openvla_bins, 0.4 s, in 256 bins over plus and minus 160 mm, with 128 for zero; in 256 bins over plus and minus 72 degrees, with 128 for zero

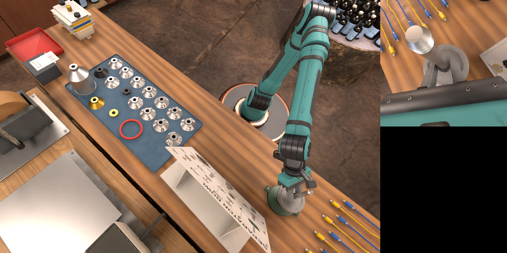R 395 266 767, 22 88 42, -90 35 -27, 28. Base. Camera 874, 8 -46 -88

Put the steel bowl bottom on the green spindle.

126 138 148 128 128 128 1 128 128 128
